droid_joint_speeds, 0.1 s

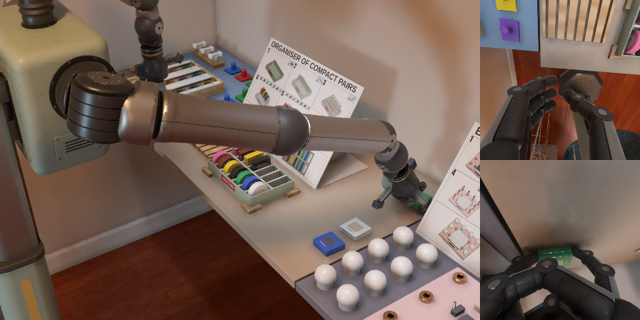R joints 73 22 -101 29 -34 10 5, 815 -304 18, 51 16 -84, -18 98 7, 51, tips 0 -42 140, 23 -44 48, 0 26 149, -23 -45 45. L joints 116 59 -125 129 -72 2 -113, 405 292 167, 0 0 -100, 1 -100 0, 10, tips 0 15 145, 23 -13 147, 0 -13 147, -23 -13 146. Torso joints 776. Base. Camera -232 -1212 1020, 43 72 -55, 85 -53 -3

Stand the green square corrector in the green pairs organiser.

[0.18, 0.27, 0.19, 0.51, -0.29, -0.26, 0.19, 0.72, 0.000, 0.000, 0.000, 0.000, 0.000, 0.000, 0.000, 0.000, 0.000, 0.000, 0.000, 0.000, 0.00, 0.00, 0.00, 0.01, 0.00, -0.01, 0.01, 0.92, 0.000, 0.000, 0.000, 0.000, 0.000, 0.000, 0.000, 0.000, 0.000, 0.000, 0.000, 0.000, 0.001, 0.000, 0.000, 0.00]
